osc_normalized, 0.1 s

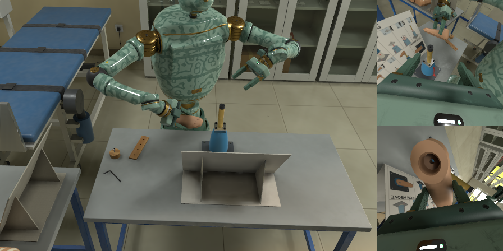R 478 -199 961, 4 75 -66, -60 55 59, 57. L 450 74 1084, 0 -86 -52, -100 -1 1, 92. Base. Camera 1544 -666 1868, -71 32 -62, 40 92 1

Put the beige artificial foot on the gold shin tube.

[-0.027, 0.122, 0.132, 0.159, -0.185, 0.113, 0.14, 0.000, 0.000, 0.000, 0.000, 0.000, 0.000, -0.67, 0.000, 0.000, 0.000]
